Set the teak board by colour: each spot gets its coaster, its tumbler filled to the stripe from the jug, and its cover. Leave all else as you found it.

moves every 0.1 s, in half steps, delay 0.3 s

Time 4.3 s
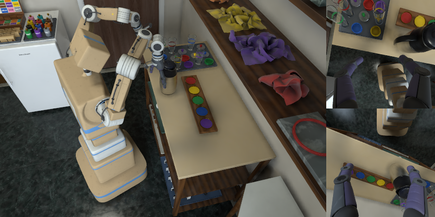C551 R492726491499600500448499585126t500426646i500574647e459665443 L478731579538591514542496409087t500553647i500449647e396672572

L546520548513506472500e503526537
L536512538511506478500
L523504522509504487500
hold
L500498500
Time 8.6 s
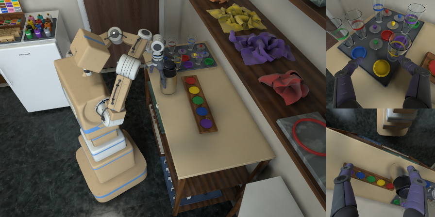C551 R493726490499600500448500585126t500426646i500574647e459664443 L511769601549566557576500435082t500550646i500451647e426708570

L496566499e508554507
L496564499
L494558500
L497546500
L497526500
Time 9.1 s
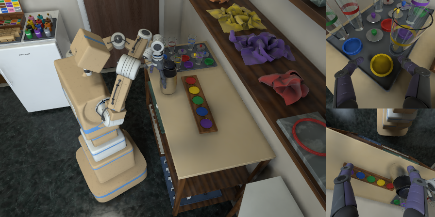C551 R493725490499600500448499585126t500426646i500574647e459664443 L512787601549566558576501435082t500550646i500451647e429719571

hold
hold
L497496497
hold
hold
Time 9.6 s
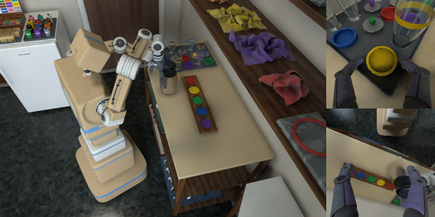C551 R493726491499600500448500585126t500426646i500574647e459664443 L511797601549566558576501435082t500550646i500451647e430726571

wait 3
Lt500495500i500504500
hold
Li500504500
Lt500498500i500505500
hold
Lt500504500i500505500
Lt500504500i500505500
hold
Li500505500
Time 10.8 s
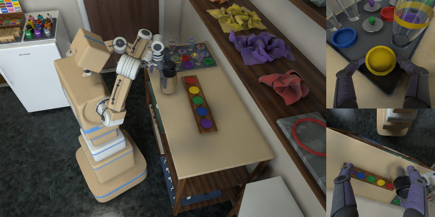C551 R493726491499600500448500585126t500426646i500574647e459664443 L512797601549566557576501435072t500545646i500456647e430726571

Li500505500
Li500501500
Lt500493500i500507499
Lt500487499i500514497
Lt500483499i500520496
L497482497500502500500i500520496
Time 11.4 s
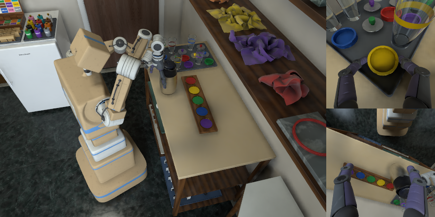C551 R493726491499600500448500585126t500426646i500574647e459664443 L511797601549566557576501435069t500548646i500462647e430726571

L496458499500504500500t500484499i500522496
L493430502500508500500
L489408504500512500500
L482396506500516500500
L474388509499518502500
L464392511499520502500
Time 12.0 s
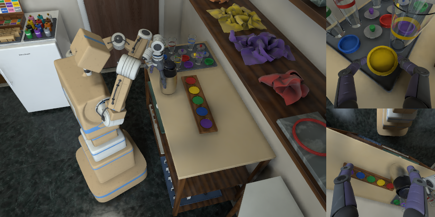C551 R493726491499600500448499585126t500426646i500574647e459664443 L511788601551566555573501432067t500546646i500463647e428720574

L457396513500520500500
L450398515500518500500
L442404519499518502500
L435410521499518502500
L428414522500518500500
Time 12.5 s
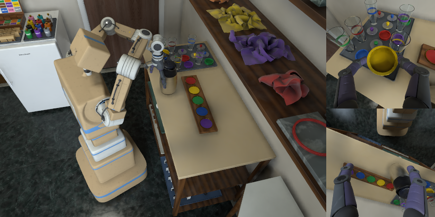C551 R492726491499600500448499585126t500426646i500574647e459664443 L503761603560566546561501421067t500546646i500463647e414700586

L422420523500518500500
L417430526499518502500
L413440528499518502500
L410448528499518502500
L419464523499516502500
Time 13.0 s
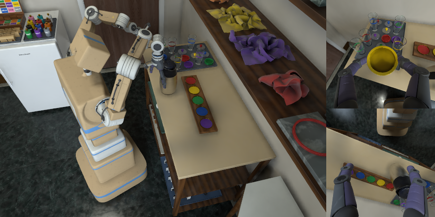C551 R492726491499600500448500585126t500426646i500574647e460664443 L486739608566566536547500412067t500546646i500463647e391688598

L433476519500512500500e429512518
L458490512500508500500
L482494503
hold
hold
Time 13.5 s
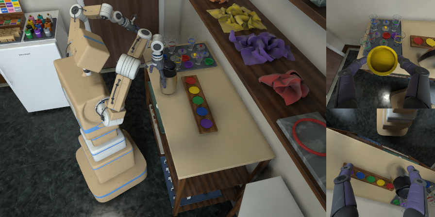C551 R492726491499600500448500585126t500426646i500574647e459665443 L466729614571566526535500406067t500546646i500463647e366690606

hold
hold
B501497497
B505488487
L501496496 B511474473
B516461459
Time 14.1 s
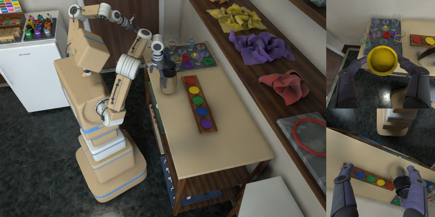C551 R492726491499600500448500585126t500426646i500574647e459665443 L465729615571566525534500406067t500546646i500463647e363690607

B520451449
B522444442
B523441438
B522442438
B520448445
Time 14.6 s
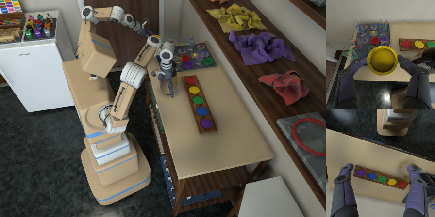C551 R506726470499600500457500590126t500426646i500574647e468665426 L492729596573566517523500403067t500546646i500463647e390690599

B517456454
B512469468
B507482481
hold
hold
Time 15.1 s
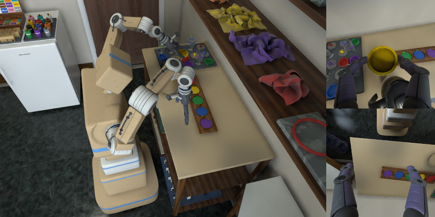C551 R524726427499600501476499597126t500426646i500574647e477664393 L535729554575566503503500400067t500546646i500463647e435690578

hold
hold
hold
hold
hold
